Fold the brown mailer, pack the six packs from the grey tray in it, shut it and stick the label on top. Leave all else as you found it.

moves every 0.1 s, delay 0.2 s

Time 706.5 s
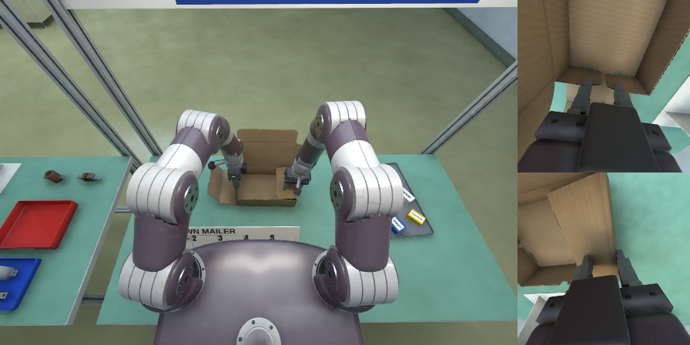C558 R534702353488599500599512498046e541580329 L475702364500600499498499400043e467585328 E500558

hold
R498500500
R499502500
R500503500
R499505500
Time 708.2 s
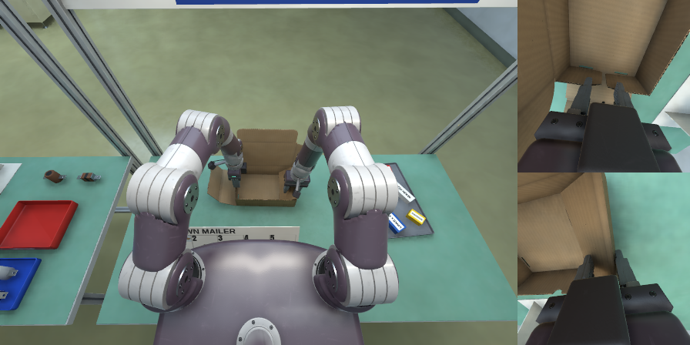C558 R534708353490599500599510498042e540585331 L475702364500600500498500400043e467586328 E500558

R497507501500500497500
hold
hold
hold
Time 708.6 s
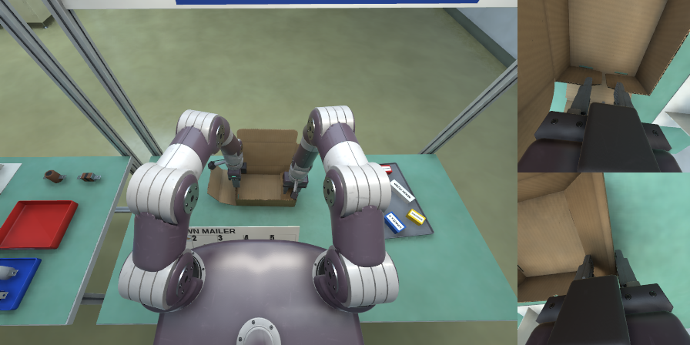C558 R534710353496600500600504498043e538586333 L475702364500600500498500400043e467586328 E500558

hold
R500506498494500499490
R503509495488500498490
R503510493486499498490
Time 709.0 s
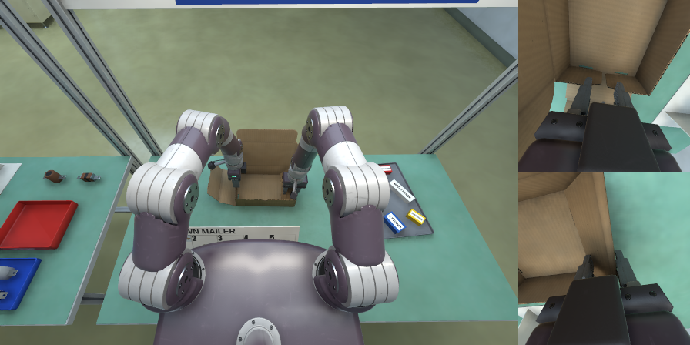C558 R534710353496600500600504498042e538586333 L475702364499600500499500400043e466586328 E500558

R504508492485499498478
R503506490484500498500
R504507487484500498490
R505508486485500498490
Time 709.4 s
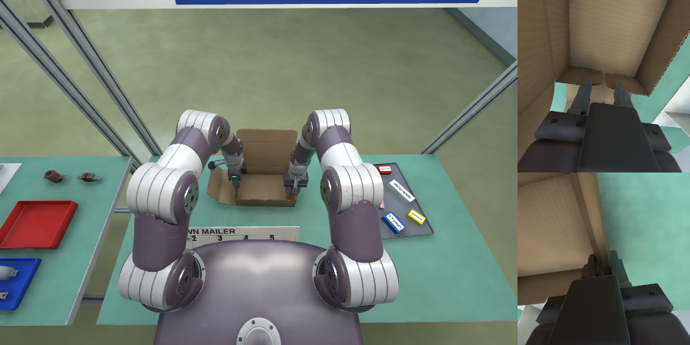C558 R536712351498598482600502498026e539591336 L475702364500600500498500400043e467585328 E500558

R505509484486500497490
R505509485490499497490
R504510486493499497490 L500508499500500500500
R503510487495500497490
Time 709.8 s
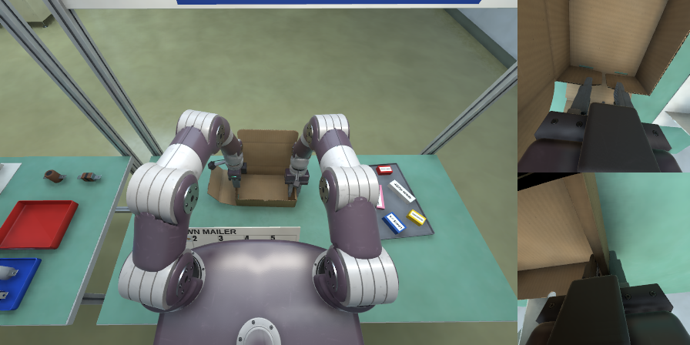C558 R537712349496594465600503497021e542597337 L475702363500600499498499400043e467585327 E500558

R502510489
R502513490
R502516490497499497495
R502517490
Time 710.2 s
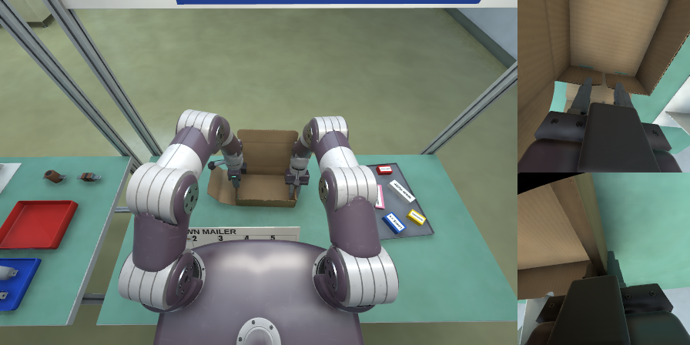C558 R538712348496592461600503497016e542598338 L475702363500600500498500400043e467585327 E500558

R502516491498500499506
R501512495
R501511495
R501513495
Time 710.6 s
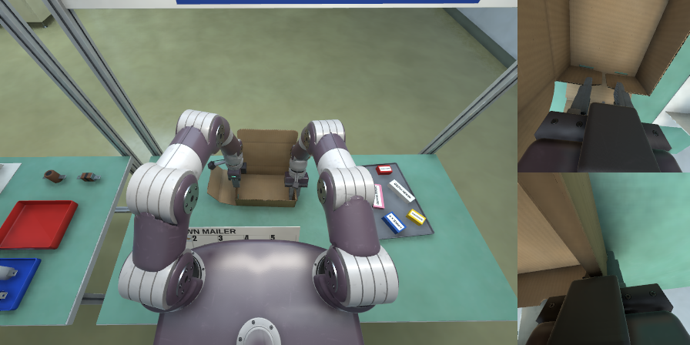C558 R538716347498592461600501498015e541602338 L475702364500600500498500400043e467585327 E500558

R501513495
R501513494
hold
hold
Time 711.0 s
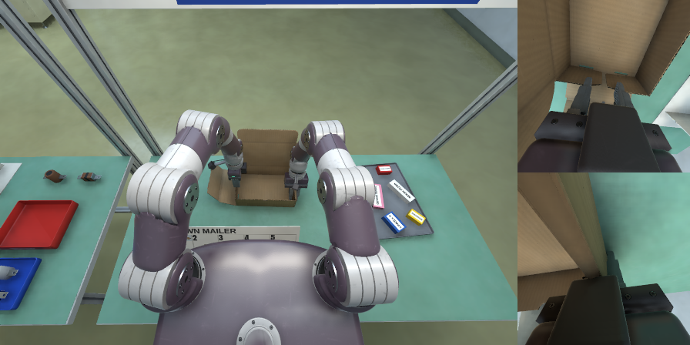C558 R538717348498593463600501498015e541602339 L475702364500600500498500400043e467586328 E500558

R501512493
hold
R501513493
hold
hold
R501513492
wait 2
R501505492
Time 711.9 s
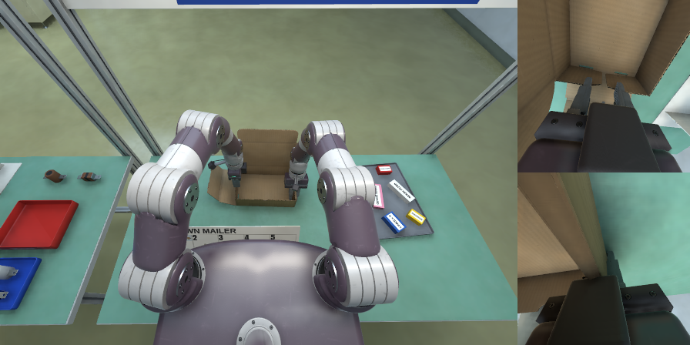C558 R538718349498594465600501498015e541602339 L475702364500600500498500400043e467586328 E500558

R501498492
R501493492
R501490494495500500492
R501492496
R501496497498500500495
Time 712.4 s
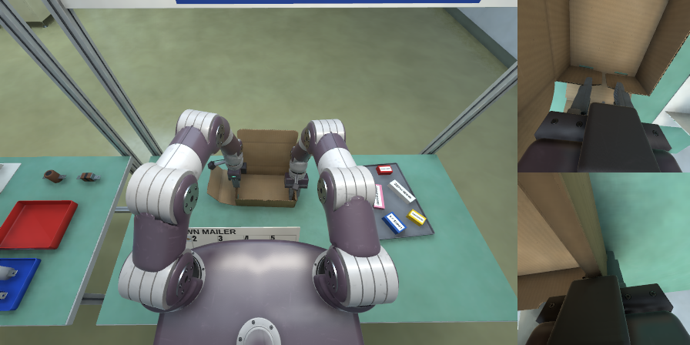C558 R538716347499593462600501498015e540601337 L475702363500600499498499400043e467585327 E500558

hold
R501499497498500502496
R501499497498500502492
hold
